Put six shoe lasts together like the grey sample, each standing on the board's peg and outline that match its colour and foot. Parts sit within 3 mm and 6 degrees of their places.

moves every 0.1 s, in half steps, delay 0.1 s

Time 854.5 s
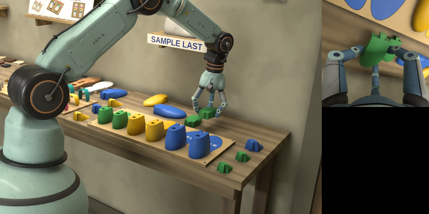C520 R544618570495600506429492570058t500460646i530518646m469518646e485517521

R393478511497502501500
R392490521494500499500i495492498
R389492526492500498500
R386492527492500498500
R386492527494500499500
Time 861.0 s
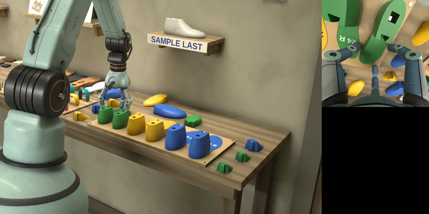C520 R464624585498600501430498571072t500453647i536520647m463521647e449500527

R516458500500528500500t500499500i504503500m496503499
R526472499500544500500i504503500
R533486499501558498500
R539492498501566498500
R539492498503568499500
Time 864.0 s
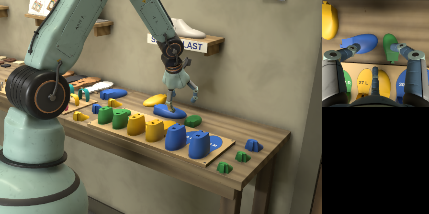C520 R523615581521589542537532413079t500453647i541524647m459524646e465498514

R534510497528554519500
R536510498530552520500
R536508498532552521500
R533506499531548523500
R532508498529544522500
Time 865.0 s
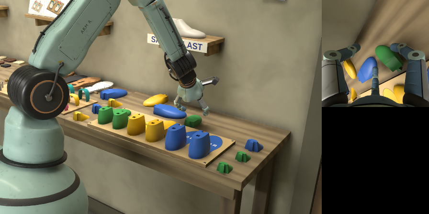C520 R537619581529576558466565432079t500453647i541524647m459524646e474503514

hold
R498508499
R498520499
R498530499
R498534499
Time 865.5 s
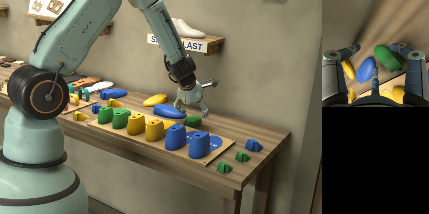C520 R536622581529576558466565432079t500453647i541524647m459524646e475505516

R500532500
R501528498
R501522498
R500516500
hold
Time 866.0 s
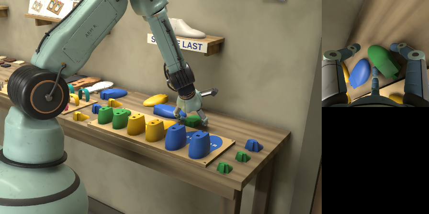C520 R536629580529576558466565432078t500453647i541522646m459522646e479509518

hold
Rt500512500i489496500m511496501
hold
Rt500512500i489496500m511496500
R500502500t500503499i496499499m504499499
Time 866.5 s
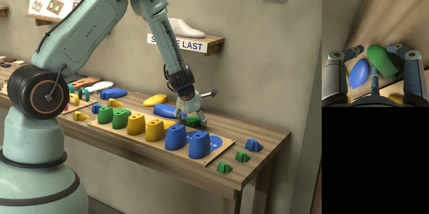C520 R536629580529576558466565432059t500463647i534518646m466518647e479509518

Rt500504499i492497498m508497498
Rt500507497i487494496m513495496
Rt500508498i486494496m514494496
hold
hold
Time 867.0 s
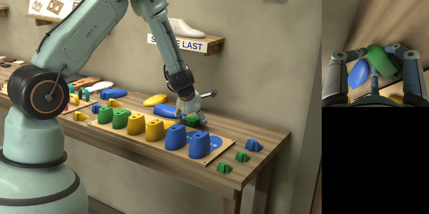C520 R536630580529576558466565432050t500472644i532514646m468515646e479509518

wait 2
Rt500499500
hold
Ri487497497m513497497
hold
R500496500
R500488500t500501500
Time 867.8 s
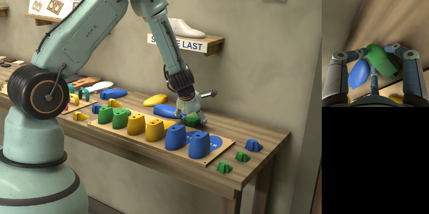C520 R536629580529576558466565432049t500473644i532514646m468514646e479509518

R500474500
R498462499499498497500
R496458500494490494500
R493464500487478487500t500499500
R491476499482468480500
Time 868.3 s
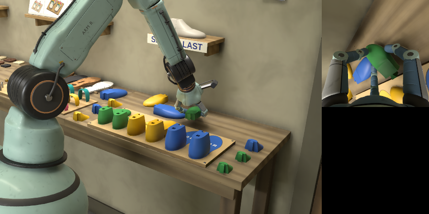C520 R536621580529577557472564428048t500474644i532514646m468514646e475505515

R487488499476458474500i488498497m512498497
R485492498473452472500i487497497m513497497
R484492500471448471500
R486492501473448472500t500501500
R487494499474448473500
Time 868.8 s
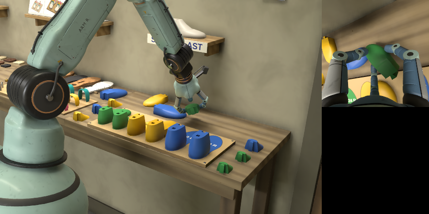C520 R532618580526583550521545413049t500473644i532513646m468514646e470501514

R485494498473446475500
R483494497472446476500
R483494497474444477500t500499500
R485494498476444478500i488498497m513498497
R487494499475444480500i489499497m512498497
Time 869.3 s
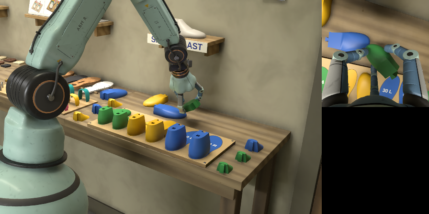C520 R527616579523589540574511434049t500473644i532513646m467513646e467499514

R485494498475444480500i488498497m513498497
R485494498475442480500i487498497
R485492498475442483500t500501500
R487492499477442484500m514497497
R487494499478442487500
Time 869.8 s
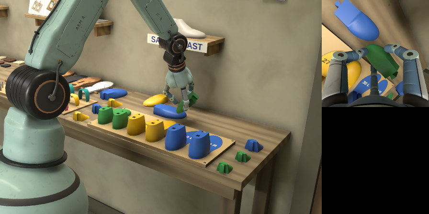C520 R523614579520593530597485484048t500473644i532513646m467513646e465498515

R485494498478442487500
R484494500477440488500t500499500i488498497m513498497
R484492500478440489500m512499497
R485494498480440490500t500498500i489499497
R485494498480440490500t500499500
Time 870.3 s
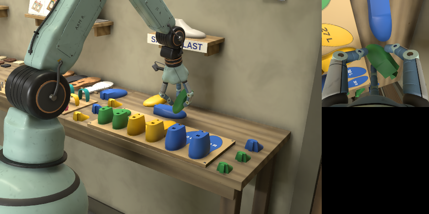C520 R519613578516597520588477542049t500472644i532513646m468513646e463498516

R485494498480438490500t500501500i487498497m513498497
R485496498483438490500
R485500498487440487500
R484504500491440483500
R485506498492440481500
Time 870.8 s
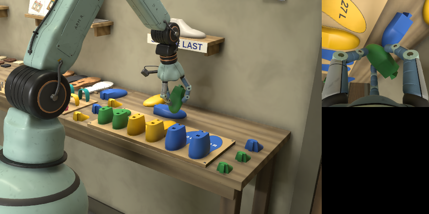C520 R515612577517597515551478583048t500473644i532513646m468513646e461498516

R483506497491440480500t500499500i488498497
R483504497489438479500i488499497m512499497
R483504497489440479500
R483506497489440479500i487498497m513498497
R483506497487442478500t500501500
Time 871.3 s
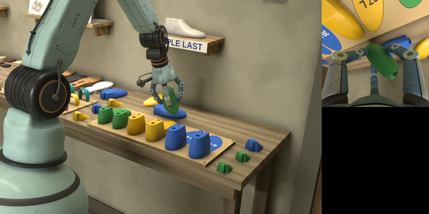C520 R511614577526595519492483598049t500472644i532513646m468513646e457495515

R485506498487442476500
R485506498484442476500
R483506497482442475500
R483506497482442475500
R483506497481442477500t500499500i488499497m512498497
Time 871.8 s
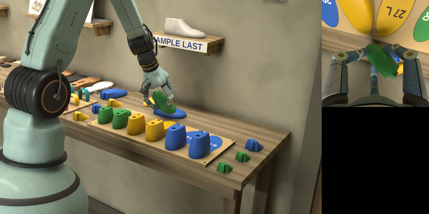C520 R507616576536591522439505579048t500473644i532513646m468513646e454494514

R486506496479444476500m512499497
R485504498479446473500
R483504497478446475500i488498497m513498497
R483506497476444474500t500501500i487498497
R485506498476446474500
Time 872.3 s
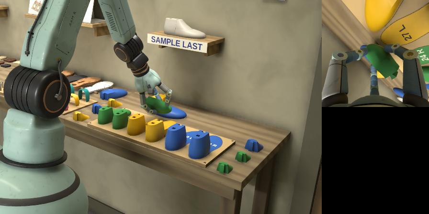C520 R502617575544586525413535534049t500472644i532513646m468513646e452493514

R484506500474448473500
R485506498473448472500
R485506498473448472500
R485508498475454476500t500499500i488499497m512498497
R488514497479464480500m512499497
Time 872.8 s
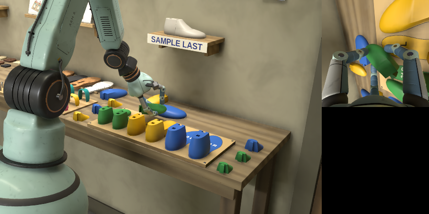C520 R498619575553580529422559479048t500473644i532513646m468513646e450494517

R492516498485476486500i489499497
R496514500493488491500i488498497m513498497
R500510500498496496500t500501500i487498497
hold
R500500500
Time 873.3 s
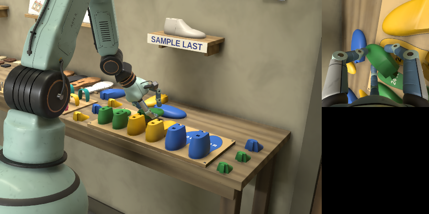C520 R497622575555578530433563461049t500473644i532513646m468514646e450496520

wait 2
Rt500499500i488498497m512498497
R500504500502500501500i488499497
R500510500501500503500
R498516499502500504500i487498497
R498520499502500504500t500501500m513497497
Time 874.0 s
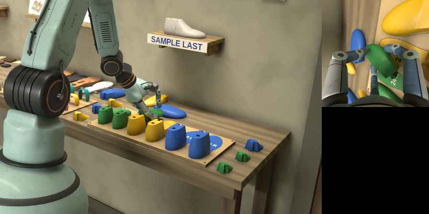C520 R497623575555578530432562462049t500472644i532513646m468514646e451496521

R500520500502500504500
R500512500
R500504500
Rt500499500m513498497
Ri488498497m512498497
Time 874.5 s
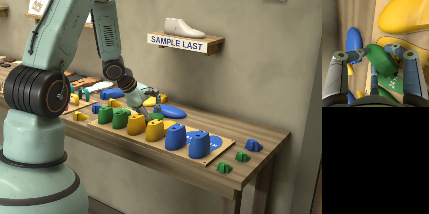C520 R497627575553579531430561463048t500473644i532513646m468513646e452498523

Ri488499497
Ri488498497
Rt500498500i490498497m510498497
Rt500492501i497502499m503502499
Rt500485503i505507501m495507501
Rt500485502i508508501m493508501
Ri508509501m493509501
Ri508510501m493509500
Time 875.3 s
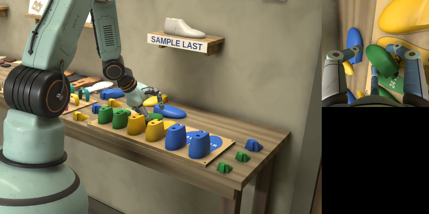C520 R497627575553579531431562463066t500456646i536517646m464517646e452498523

Ri507510501m493509500
Ri507511501m494509500
R498502499i507511501m494509501
R498492499i507512501m495509501
R498476499m495508501
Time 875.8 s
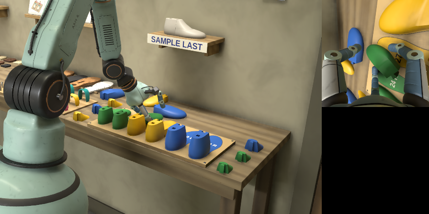C520 R497626575553579531431562463074t500455646i539521646m460522646e452498523

R501454498m498504500
R501442498501504503500t500496500i503500500m499499500
R500444500504512509500i500496500m500497500
R501460503508522519500m500497500
R502482504511534525500i498497500
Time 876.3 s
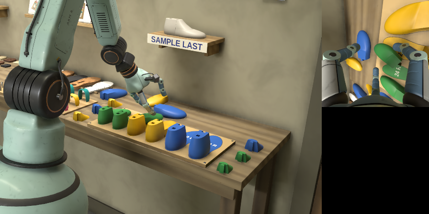C520 R497613575551581530425559469085t500451646i545527647m456527647e448491513

R501498505512542531500t500499500
R500506504513544533500
R501508503511548532500
R501510503509550531500
R500510504507550532500
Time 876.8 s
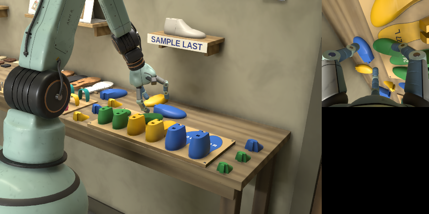C520 R497614576537591521407536509084t500450646i543525647m456526647e449491511

R500510504505552531500
R500508504504552528500
R502510504501552526500
R501508505499552525500
R500510504498554527500
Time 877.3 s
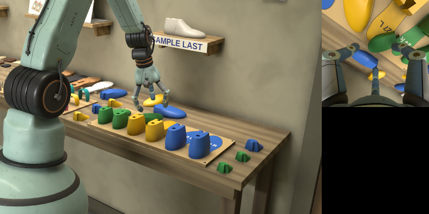C520 R497616576519598511416510554084t500450646i543525647m456526647e453494516

R501508503496554523500
R502508504495550520500
R501508503494542517500
R502506501495528513500
R502504501496516507500
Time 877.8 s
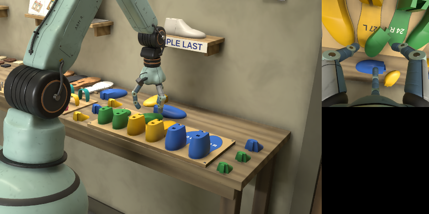C520 R496619577502600502448500585084t500450646i543525647m456526647e459499521

hold
hold
hold
R500510500
R500520500500502500500
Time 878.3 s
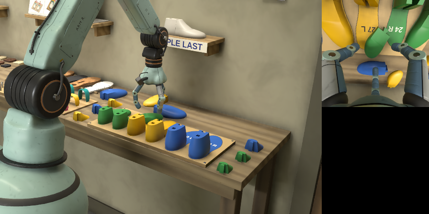C520 R496619577501600501452500587084t500450646i543525647m456526647e460500522

R500528500
R502532501
R502532501
R500530500
R500522500
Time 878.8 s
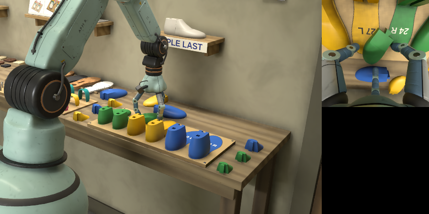C520 R497627577500600500452500588084t500450646i543525647m456526647e462504525

R500516500
hold
hold
Rt500512500i490494501m510494500
hold
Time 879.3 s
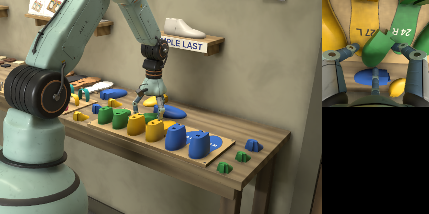C520 R497629577500600501452499588084t500450646i543525646m457525647e463505526

Rt500512500m510494500
Rt500499500i490494500m500499500
Rt500501500i499499500m501499500
Rt500505499i496497499m505496499
Rt500510498i492495498m510494497
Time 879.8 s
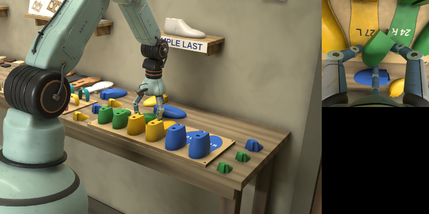C520 R496629577499600501452499588069t500459647i539523647m464521647e463505526

Ri490494498m511493497
Ri491494499
Ri494495499m507492498
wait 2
R502498501m506491498
R500488500
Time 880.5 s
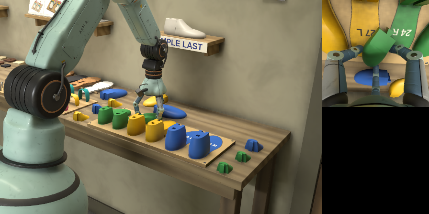C520 R497629577500600500452500588064t500460646i535521645m468521646e463505527

R500470500
R495456501501496498500t500510498i497495500m506491498
R480450502500484500500
R462452501500470500500
R445458502498456499500
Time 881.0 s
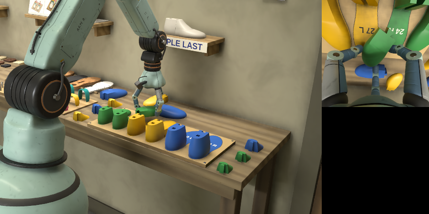C520 R495621578501600501448500585064t500460646i535521646m467520646e460501523

R433462502497446498500
R441474502497452501500
R455486501497464501500i497495499m505490498
R476500502499480502500
R488506500499490502500
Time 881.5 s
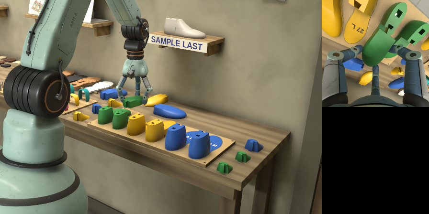C520 R480613578502600499418502557064t500460646i535521646m467520646e451495518

R496506500
Ri498494499
hold
hold
R495502504499496502500
